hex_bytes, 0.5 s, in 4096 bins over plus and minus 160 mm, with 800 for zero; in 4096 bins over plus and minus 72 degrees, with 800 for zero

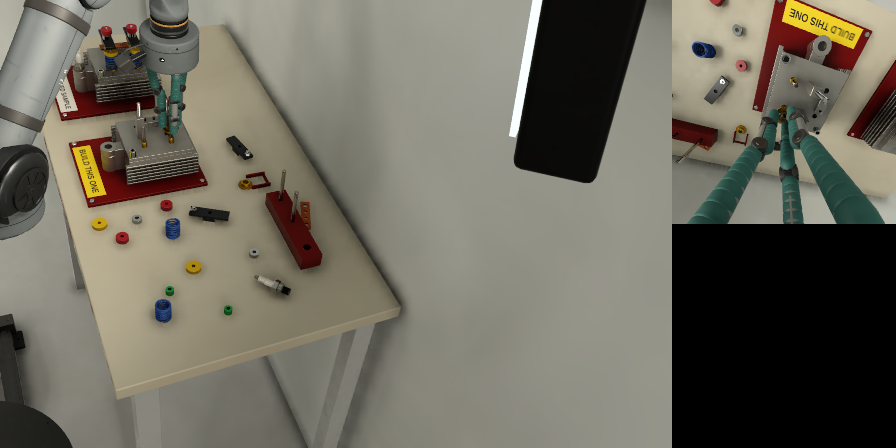R -190 841 1075, 0 100 0, -100 0 9, 16. Base. Camera 1808, 10 70 71, 99 -15 0

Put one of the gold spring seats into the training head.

8048028AA800800800EB1800800800
